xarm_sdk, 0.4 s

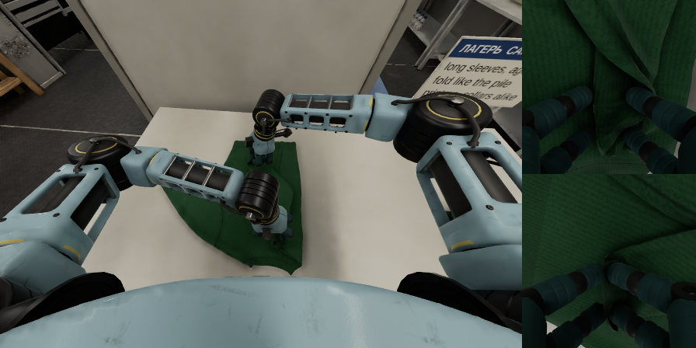R 497 9 46, 12 13 -98, -93 -34 -16, 0, tips 18 -9 128, 19 6 127, -19 7 128, -19 -9 128. L 255 -39 29, -2 -20 -98, -8 -98 20, 25, tips 18 21 131, 19 -20 131, -19 -20 131, -19 21 131. Base. Head 0 57. Camera 123 0 527, 54 0 -84, 0 -100 0
right.set_servo_cartesian([497.0, 8.6, 46.3, -171.1, 4.7, -69.3])
right.set_gripper_position(0)
right.move_thumb(17.9, -9.5, 128.3)
right.move_index(18.6, 6.1, 126.8)
right.move_middle(-18.6, 7.5, 127.6)
right.move_ring(-18.6, -8.7, 128.4)
left.set_servo_cartesian([254.9, -38.6, 29.5, 168.3, 0.0, -4.9])
left.set_gripper_position(188)
left.move_thumb(18.3, 20.5, 131.4)
left.move_index(18.6, -20.4, 131.0)
left.move_middle(-18.6, -20.3, 131.1)
left.move_ring(-18.6, 20.6, 131.0)
base.move(0.0, 0.0, 0.0)
head.move(0.0, 57.3)

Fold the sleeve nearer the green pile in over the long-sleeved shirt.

right.set_servo_cartesian([497.0, 8.7, 46.7, -171.1, 4.6, -69.3])
right.move_thumb(18.6, 8.7, 118.5)
right.move_index(18.6, -18.2, 111.5)
right.move_middle(-18.6, -19.2, 110.5)
right.move_ring(-18.6, 19.5, 110.1)
left.set_servo_cartesian([251.3, -29.8, 63.8, 171.9, -0.1, -4.9])
left.set_gripper_position(192)
left.move_thumb(18.3, 20.6, 131.4)
left.move_index(18.6, -21.1, 131.0)
left.move_middle(-18.6, -20.9, 131.1)
left.move_ring(-18.6, 20.9, 131.0)
base.move(0.0, 0.1, 0.0)
